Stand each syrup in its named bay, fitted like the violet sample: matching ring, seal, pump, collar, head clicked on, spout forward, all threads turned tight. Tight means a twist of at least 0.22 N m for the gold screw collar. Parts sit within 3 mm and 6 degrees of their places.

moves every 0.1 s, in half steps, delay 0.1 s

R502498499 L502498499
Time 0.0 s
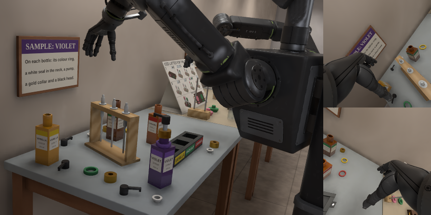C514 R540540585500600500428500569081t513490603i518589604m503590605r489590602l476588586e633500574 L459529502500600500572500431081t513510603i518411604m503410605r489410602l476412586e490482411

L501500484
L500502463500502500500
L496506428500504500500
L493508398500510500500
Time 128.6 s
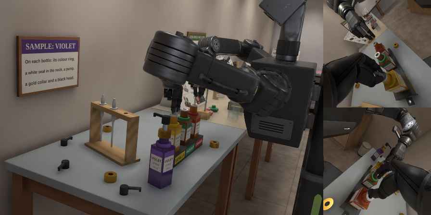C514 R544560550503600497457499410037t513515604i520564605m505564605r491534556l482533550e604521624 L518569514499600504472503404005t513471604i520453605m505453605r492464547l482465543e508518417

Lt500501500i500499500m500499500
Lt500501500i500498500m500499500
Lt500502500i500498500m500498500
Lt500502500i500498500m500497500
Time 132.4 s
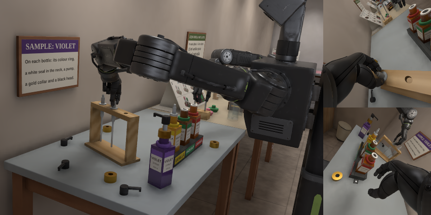C514 R551572580500600500422500437037t513515604i520564605m505564605r491534556l482533550e636534625 L467569520500600500490500400017t513476604i520446605m505447605r492467555l482468550e500521433

Lt500497500i500504500m500505500
Lt500497500i500504500m500504500
Lt500496500i500504500m500504500
Lt500501500i500504500m499500500
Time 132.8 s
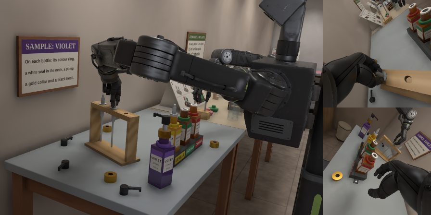C514 R551572580500600500422500437037t513515604i520564605m505564605r491534556l482533550e636534625 L467570520500600500490500400009t513473604i520450605m506453605r492467555l482468550e499522433

Lt500499500i500501500m500501500
Lt500493498i500502499m500503498
L503488497t501488497i499503499m500505498r500500498l500500498
L503466497t501490497
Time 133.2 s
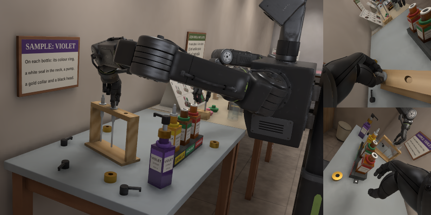C514 R551572580500600500422500437037t513515604i520564605m505564605r491534556l482533550e636534625 L467570520500600500490500400007t513472604i520452605m506454605r492467555l482468550e499521433

L501436497t501491497i499505498m499505498r500500497l501500498
L502404499i499506498l501500498e508464510
L502382499r500500498e510454516
L502368499r500500498l500500498e511450519
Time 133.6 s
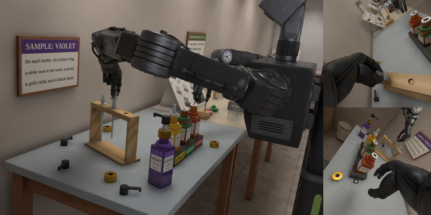C514 R551572580500600500423500437037t513515604i520564605m505564605r491534556l482533550e636534625 L467559520500600500490500400005t513471604i520451605m505455605r492467552l483468547e500519433

L504362499e511448526
L503362497i499506498r500500498l500500498e513448529
L513366500500504500500e514448533
L527376503500508500500t501490497i499507497r500499498l500499499e515450535
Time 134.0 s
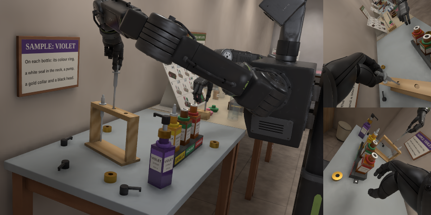C514 R551572580500600500422500437037t513515604i520564605m505564605r491534556l482533550e636534625 L467536520500600500490500400005t513471604i520451606m505456605r492467550l483467545e502510436

L553396511500516500500t501489497m500504498l500499499e515456529
L583422519500524500500t501488496i498508497m500505498e514466516
L609450525500528500500t501490497i498507498m500504499r499499499l500499499e512476504
L625478528500530500500t501488496m500504498e510484499
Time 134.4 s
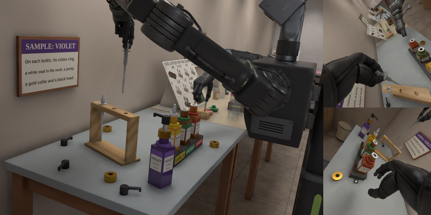C514 R551572580500600500423500437037t513515604i520564605m505564605r491534556l482533550e636534625 L477520522500600500481500402004t513470604i520452605m505456605r492466548l482466544e505502440

L633496527499532498500i498508497e508488497
L635506528499532498500r500499499l500499499e505490502
L636508530501534497500e505490507
L636512530501534497500e504490516
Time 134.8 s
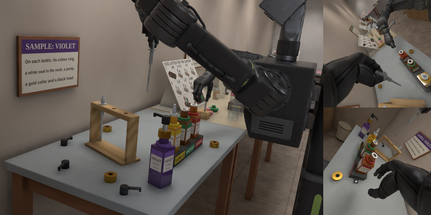C514 R551572580500600500422500437037t513515604i520564605m505564605r491534556l482533550e636534625 L498519527499600500464499407004t513470604i520452605m505456605r492465547l482465543e507500440

L633518529501532497500e501490521
L629526528499532498500e501492525
L612536523501526497500
L589550517501520497500
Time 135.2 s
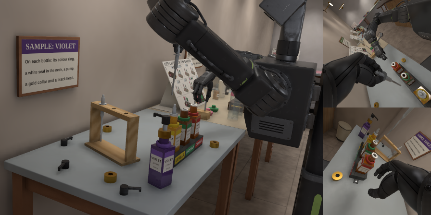C514 R551572580500600500422500437037t513515604i520564605m505564605r491534556l482533550e636534625 L519522533500600500447499415004t513470604i520452605m505456605r492464547l482465542e507497443

L559552511
L534546505
L515530501
L506516498t501490497m500503499r500499500
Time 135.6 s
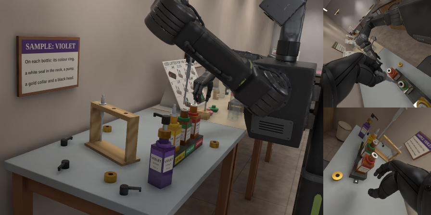C514 R551572580500600500422500437037t513515604i520564605m505564605r491534556l482533550e636535625 L529529535500600500442500419004t513470604i520452605m505456605r492464547l482465542e506498445

Lt501492497i499507497m500502499
hold
Lt501492498
Li498506498
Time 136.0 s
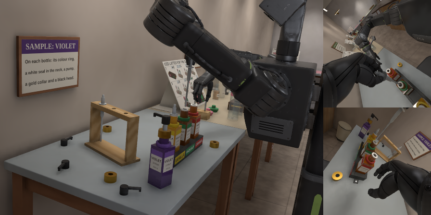C514 R551572580500600500423500437037t513515604i520564605m505564605r491534556l482533550e636535625 L529531535501600500442501419005t513471604i521452605m505456605r492464547l482465542e506499445

hold
hold
hold
hold
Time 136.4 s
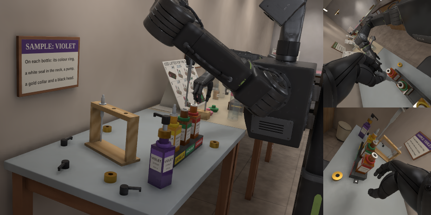C514 R551572580500600500422500437037t513515604i520564605m505564605r491534556l482533550e636535625 L529531535501600500442501419005t513471604i520452605m505456605r492464547l482465542e506499445

hold
hold
L501500496
hold
hold
L501498497
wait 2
L500502500
L499508503
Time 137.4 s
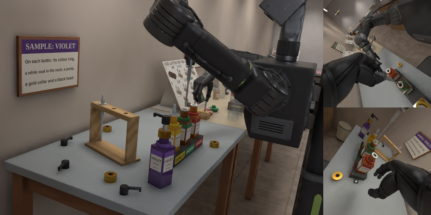C514 R551572580500600500422500437037t513515604i520564605m505564605r491534556l482533550e636535625 L529531535501600500442501419005t513471604i520452605m505456605r492464547l482465542e506499445

L499512504
L499512503
L500512500t502491497m500501499
L501514497
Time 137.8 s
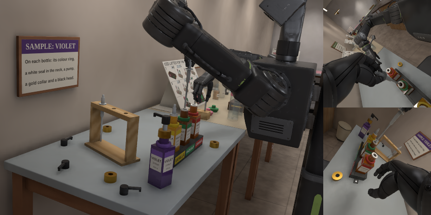C514 R551572580500600500422500437037t513515604i520564605m505564605r491534556l482533550e636535625 L529533536501600500442501419005t513471604i520452605m505456605r492464547l482465542e505500446

L501512497
L501508497
Le503496501
hold
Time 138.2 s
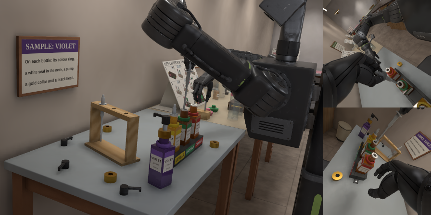C514 R551572580500600500422500437037t513515604i520564605m505564605r491534556l482533550e636535625 L529535536501600500442501419005t513470604i520451605m505455605r492464547l482465542e505501446

hold
hold
L501520496
L501540496502500499500
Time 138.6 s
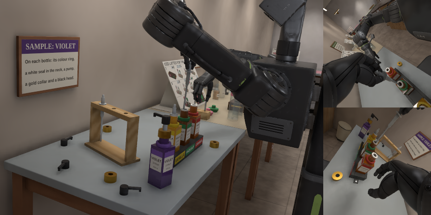C514 R551572580500600500422500437037t513515604i520564605m505564605r491534556l482533550e636535625 L529535536501600500442501419005t513470604i520451605m505455605r492464547l482465542e505500445

L502556493
L500564494503500497500
L502576495e485528495
L501586496e486528497
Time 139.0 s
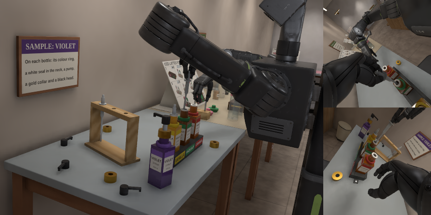C514 R551572580500600500422500437037t513515604i520564605m505564605r491534556l482533550e636535625 L528544536502600501442502419005t513470604i520451605m505455605r492464547l482465542e503504444

L501580497
L501568497t502490497i498509497m500502500
L501556497t502489496m500503499
L501550497t501492498i498508497m500502500
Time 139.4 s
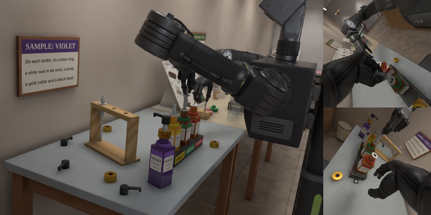C514 R551572580500600500422500437037t513515604i520564605m505564605r491534556l482533550e636534625 L528557536502600501442503419005t513470604i520451605m505455605r492464547l482465542e501508444

L501548497
L501546497
L501538497t502491497
L501530497e498506505
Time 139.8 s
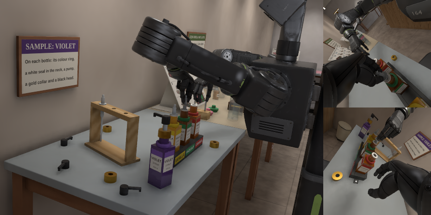C514 R551572580500600500422500437037t513515604i520564605m505564605r491534556l482533550e636534625 L528565536502600502442503419005t513471604i519452605m505456605r492464547l482465542e500512445

L501518497
hold
hold
hold
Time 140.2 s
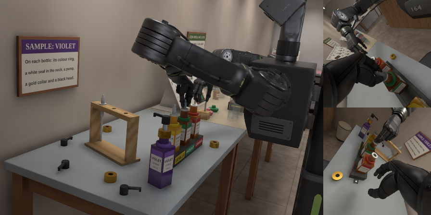C514 R551572580500600500422500437037t513515604i520564605m505564605r491534556l482533550e636535625 L528568535502600502442503419005t513471604i519452605m505456605r492464547l482465542e499513445

Lt501493498i499506498m500501499
Lt500498500i500502500m500501500
Lt500501500i500499500m500499500
Lt500501500i500499500m500498500
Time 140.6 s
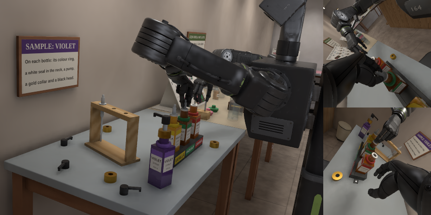C514 R551572580500600500422500437037t513515604i520564605m505564605r491534556l482533550e636535625 L528568535502600502442503419006t513472605i520451606m505455605r492464547l482465542e499513445

Lt500502500i500498500m500497500
Lt500502500i500498500m500497500
Lt500504499i499496499m500496500
Lt500502500i500497500m500495500r500500501l500500501
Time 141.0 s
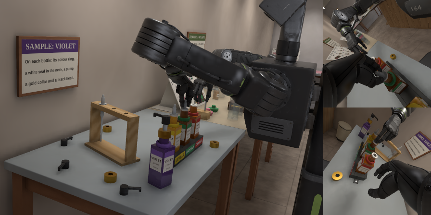C514 R551572580500600500422500437037t513515604i520564605m505564605r491534556l482533550e636535625 L528569535502600502442503419011t513474605i520449606m505452605r492464547l482465542e499513445

Lm500495500r500502503l500502504
Lt500499500m500496500r500503504l500501503
L501496497t500501500i500498500m500496500r500501504l501501505
L501476497t500504500i500496500m500495500r500500503
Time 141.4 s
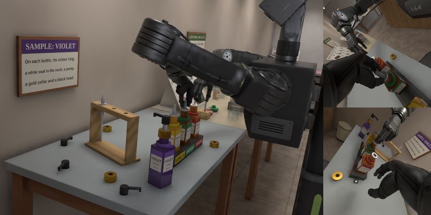C514 R551572580500600500422500437037t513515604i520564605m505564605r491534556l482533550e636535625 L528569535502600502442503419017t513475604i520446606m505447605r492466551l482466546e499513445

L501452497r500500502l500501503
L495428498r500500502
L482416498500496500500t500501500i500500499l500500501
L450422497500484500500t500499500r500500502e513476483
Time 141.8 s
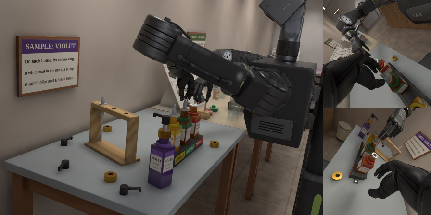C514 R551572580500600500423500437037t513515604i520564605m505564605r491534556l482533550e636535625 L528560535502600502442503419024t513479604i520442606m505442605r492466554l482467549e500511445

L417436494500472500500t500499500i500501500m500501500e513480476
L388458491498462501500l500500501
L373474490499456503500
L367486490499452503500
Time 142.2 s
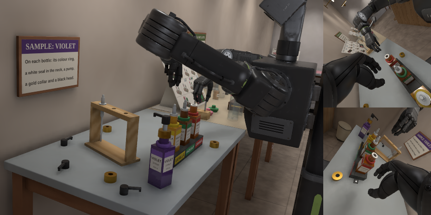C514 R551572580500600500422500437037t513515604i520564605m505564605r491534556l482533550e636534625 L514551535502600501455502411023t513478604i520443605m505443605r492466555l482467550e502508441

L365492491499450503500e503498490
L363494492499448503500e502496499
L363496492499448503500e500496506
L363496492499448503500e498498513
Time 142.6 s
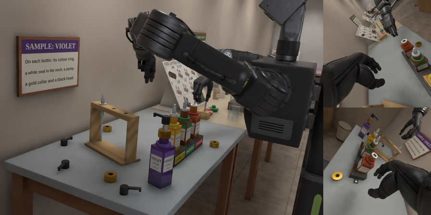C514 R551572580500600500422500437037t513515604i520564605m505564605r491534556l482533550e636534625 L491549534502600501482501402023t513478604i520443605m505443605r492466555l482467550e502508439

L363500492499450503500e495500523
L365508491499452504500e494502530
L371518491499454504500
L395534493499464504500
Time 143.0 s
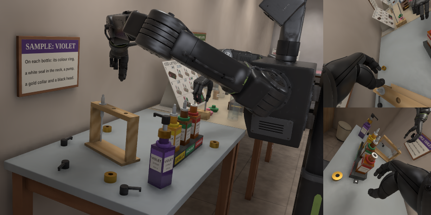C514 R551572580500600500422500437037t513515604i520564605m505564605r491534556l482533550e636534625 L469549532501600501510501401023t513478604i520443605m505443605r492466555l482467550e502508442

L421548494499476503500
L456550497499488503500
L480542497499494503500
L495526498
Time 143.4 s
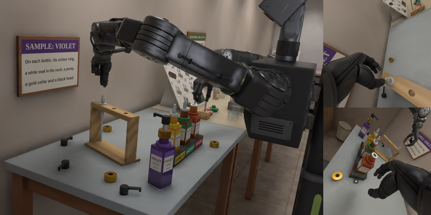C514 R551572580500600500422500437037t513515604i520564605m505564605r491534556l482533550e636535625 L456557532500600500523500403023t513478604i520443605m505443605r492466555l482467550e500512446

hold
hold
hold
hold
hold
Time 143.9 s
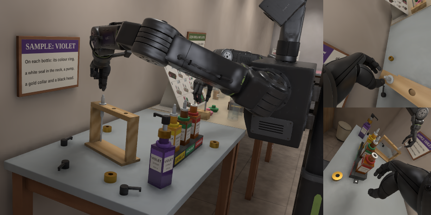C514 R551572580500600500422500437037t513515604i520564605m505564605r491534556l482533550e636535625 L456559532500600500524500403023t513478604i520443605m505443605r492466555l482467550e499513446

hold
L502522499
L502546499
L501558497e492522501
L501552497t500497500i500503500m500503500e496516499
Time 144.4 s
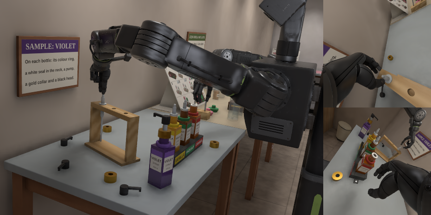C514 R551572580500600500422500437037t513515604i520564605m505564605r491534556l482533550e636535625 L456563532500600500524500403023t513478604i520443605m505443605r492466555l482467550e499514446

L503536497t500495500i500506500m500505500
L504520499m500505500
Lt500496500i500506500m500505500
Lt500496500i500506500m500505500
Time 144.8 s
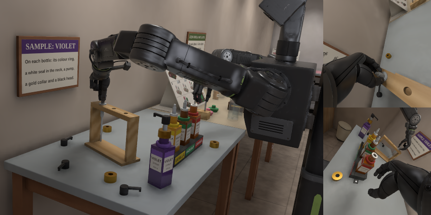C514 R551572580500600500422500437037t513515604i520564605m505564605r491534556l482533550e636535625 L456569532500600500524500403013t513474604i520449606m505448605r492466555l482467550e498516445

Lt500496500i500506500m500505500
L501500497t500501500i500501500m500505500
Lt500501500i500501499m500505500
Lt500496499i500504499m500501499
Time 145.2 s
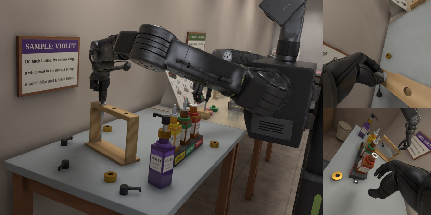C514 R551572580500600500422500437037t513515604i520564605m505564605r491534556l482533550e636535625 L456570532500600500524500403008t513473605i520452606m505454606r492466555l482467550e498516446

Lt501490497i499506498m500501498r500500499l500500499
Lt501486496i499507498m500502498r500500497l501500498
L502488499t501488497m500504498
L502466499l501500498
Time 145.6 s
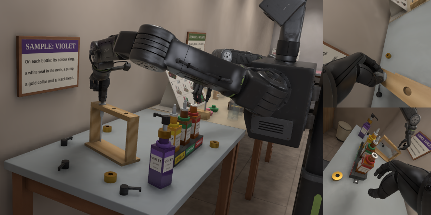C514 R551572580500600500422500437037t513515604i520564605m505564605r491534556l482533550e636535625 L456570532500600500524500403005t512471604i521453606m505454605r492466553l482467549e498516445

L502436499i498507498r500500498l500500498
L501404497r500500498l500500498e512466504
L501382497e515456512
L503368497t502490497r500500498l500500498e516454515
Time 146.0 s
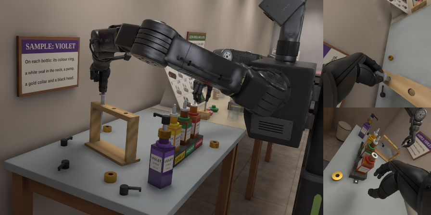C514 R551572580500600500422500437037t513515604i520564605m505564605r491534556l482533550e636535625 L456559532500600500524500403005t512471605i521453606m505454605r492466551l482467547e499514446

L503366497e518454521
L503368497e518456527
L511378500500498500500i498508497r500499498l500499498e520456527
L527396505500496500500t502489496e522456520
